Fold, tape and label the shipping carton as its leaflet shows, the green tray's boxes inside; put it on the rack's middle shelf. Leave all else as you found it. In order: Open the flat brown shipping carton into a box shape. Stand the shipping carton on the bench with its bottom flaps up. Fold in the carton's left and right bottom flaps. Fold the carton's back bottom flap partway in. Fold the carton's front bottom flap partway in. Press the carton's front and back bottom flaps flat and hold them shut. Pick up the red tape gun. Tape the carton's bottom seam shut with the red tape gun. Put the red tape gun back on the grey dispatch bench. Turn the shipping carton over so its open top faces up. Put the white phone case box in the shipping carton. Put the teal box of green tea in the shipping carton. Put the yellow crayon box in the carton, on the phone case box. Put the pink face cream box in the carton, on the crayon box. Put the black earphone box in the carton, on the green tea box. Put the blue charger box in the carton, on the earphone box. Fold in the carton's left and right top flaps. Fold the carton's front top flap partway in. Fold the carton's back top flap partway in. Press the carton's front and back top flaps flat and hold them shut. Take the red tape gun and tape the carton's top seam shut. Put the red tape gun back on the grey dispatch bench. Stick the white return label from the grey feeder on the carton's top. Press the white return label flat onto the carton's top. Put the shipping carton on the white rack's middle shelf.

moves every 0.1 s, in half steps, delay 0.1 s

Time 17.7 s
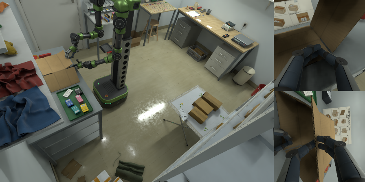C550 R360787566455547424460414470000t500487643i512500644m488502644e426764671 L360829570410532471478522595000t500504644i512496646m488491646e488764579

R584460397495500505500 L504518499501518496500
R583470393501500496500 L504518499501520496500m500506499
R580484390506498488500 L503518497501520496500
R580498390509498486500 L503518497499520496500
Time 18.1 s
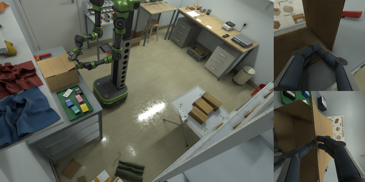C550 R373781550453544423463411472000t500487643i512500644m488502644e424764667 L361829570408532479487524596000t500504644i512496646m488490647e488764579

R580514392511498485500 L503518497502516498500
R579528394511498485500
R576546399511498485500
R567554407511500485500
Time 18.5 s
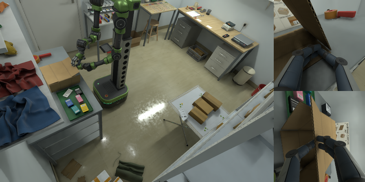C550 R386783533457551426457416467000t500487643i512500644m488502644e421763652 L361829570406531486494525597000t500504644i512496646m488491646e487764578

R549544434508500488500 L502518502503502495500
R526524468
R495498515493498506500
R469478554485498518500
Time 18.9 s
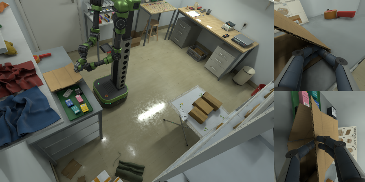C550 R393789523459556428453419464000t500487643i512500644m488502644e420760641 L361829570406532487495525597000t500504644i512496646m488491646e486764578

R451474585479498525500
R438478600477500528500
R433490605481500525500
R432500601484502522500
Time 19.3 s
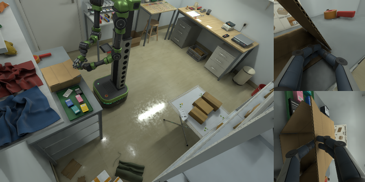C550 R386785534454542422464411473000t500487643i512500644m488502644e422763653 L361829570406532487495525597000t500504644i512496646m488491647e486764578

R447504575t500529483i500483490
R467506546494500508500
R484506520498500502500
hold
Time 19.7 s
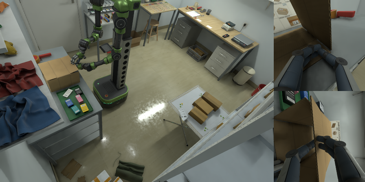C550 R379785545450533420472406479000t500487643i512500644m488502644e424764667 L361829570406532487495525597000t500504644i512496646m488490647e486764578

R495506503
hold
L505514503504500499500
L522486507507502511500t500504501i500496500m500501500
L544456506512504524500t500513501i500489500m500494499
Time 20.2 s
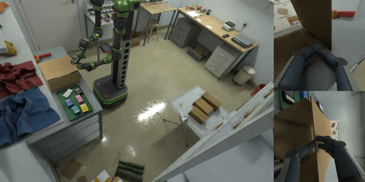C550 R379785546450533420472406479000t500487643i512500644m488502644e425764668 L361829570406531487495525597000t500504644i512496646m488490647e486764578

L575440485514498534500t500518501i500485500m500490499
L595434456515488538500t500515501i500487501m500489500
L610446432513478540500
L614452421513472540500t500503500i500496500
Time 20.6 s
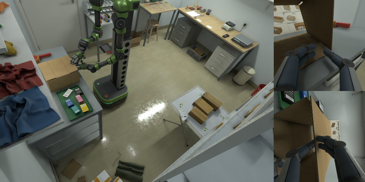C550 R378785546450533420472406479000t500487643i512500644m488503644e424764668 L372821567402517487490517598022t500521646i512482647m488481647e496764581

L608458416511468539500
L602460418506464538500
L592462416504462538500
L582464416500462537500
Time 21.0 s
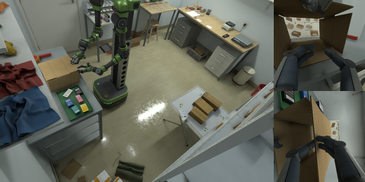C550 R379785546450533420472406479000t500487643i512500644m488502644e425764668 L388814554404499472472508596026t500522645i512479646m488479647e505762588

L571464412498462537500
L562464410496460536500
L553462408494460536500
L548466413491462533500
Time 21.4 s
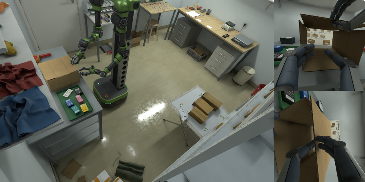C550 R379785546450533420472406479000t500487643i512500644m488502644e425764668 L399809540413482453452501588026t500522645i512479646m488479647e505762593

L535474437493472524500
hold
L509494486
hold
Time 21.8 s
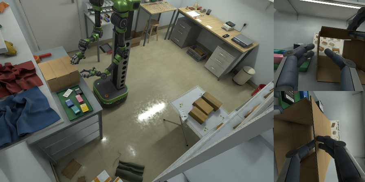C550 R379785546450533420472406479000t500487643i512500644m488502644e425764668 L404804530424470443441497580026t500522645i512479646m488479647e502762592

hold
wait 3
L498500500
L496500501
hold
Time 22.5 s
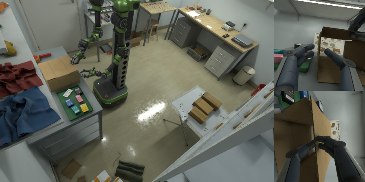C550 R379785546450533420472406479000t500487643i512500644m488502644e425764668 L404804530424469442440497580026t500522645i512479646m488479647e501762592

hold
hold
L480500486
L461500472500500502500
L444498459
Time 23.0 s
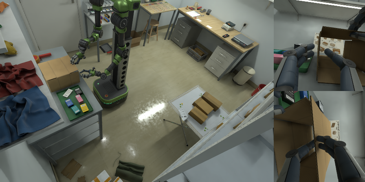C550 R379785546450533420472406479000t500487643i512500644m488502644e425764668 L404805530424469442440497580026t500522645i512479646m488479647e501763591

L441500458502500502500
L456500469
hold
L490500494
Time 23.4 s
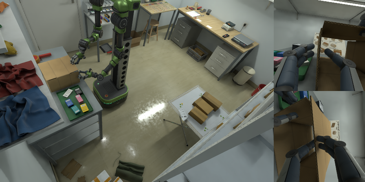C550 R378785546450533420472406479000t500487643i512500644m488503644e425764668 L395804524425469442440495580026t500522645i512479646m488479647e494764584

Lt500496500i500504500m500505500
Lt500495500i500505500
Lt500495500m500506500
Ri500484491m500478487 Lt500495500i500505500m500506500
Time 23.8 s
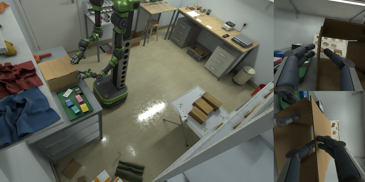C550 R379785546450533420472406479000t500487643i512500644m488503644e425764668 L394805523425469442440495580020t500519645i512482647m488482647e493764583

Lt500495500i500505500m500506500
Lt500495500i500505500m500506500
Lt500495500i500505500m500506500
Lt500495500i500505500m500506500
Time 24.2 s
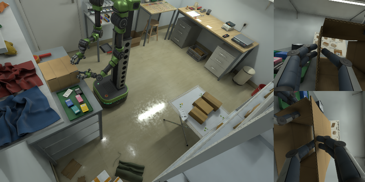C550 R378785546450533420472406479000t500487643i512500644m488503644e425764668 L394805523425469442440495580008t500514645i512487647m488489647e493764583

Lt500495500i500505500m500503500
Lt500495500i500505500m500500499
Lt500499499i500501499m500503498
Lt500487493i500510495m500514494
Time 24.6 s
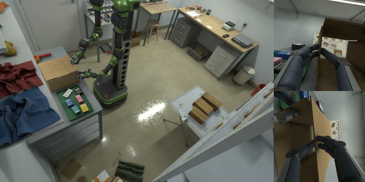C550 R378785546450533420472406479000t500487643i512500644m488502644e425764668 L394805523425469442440495580000t500509645i512492646m488492647e493764583

Lt500475485i500519490m500523489
Lt500468478i500526485m500529484
Rt500522488i500488494m500483491
Rt500508497i500496498m500494497 Lt500470479i500524486
Rt500499500i500501500m500501500
Rt500498500i500502500m500502500
Rt500497500i500503500m500503500
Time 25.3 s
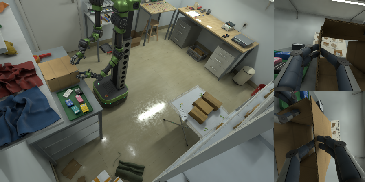C550 R379785546450533420472406479000t500485644i512501644m488503644e425764668 L394805522425469442440495580000t500507644i512493646m488493646e493764583

Rt500497500i500504500m500504500
Rt500493501i500515502m500513502
Rt500495501i500518502m500515502
Rt500499501i500517502m500515502
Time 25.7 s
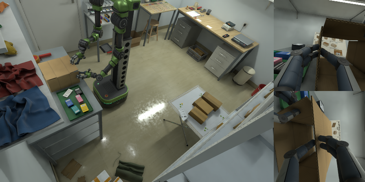C550 R378785546450534420472407478010t500481644i512508644m488509644e425764668 L394805522425469442440495580000t500507644i512493646m488493646e493764583

Ri500506501m500506501
R506498507i500500501m500500501
R525492537m500497500
R544488570498498498500t500498500i500499500m500499500
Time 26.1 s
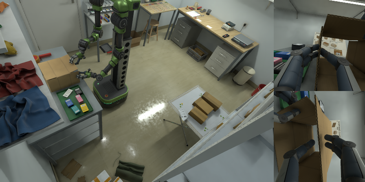C550 R378785546450534420471407478024t500480645i512521646m488521647e425764668 L394805523425469442440495580000t500507644i512493646m488493646e493764583

R543490583493492487500i500501500m500501500
R527496576486486472500m500501500
R510500561480484464500i500501500
R500504553474484459500
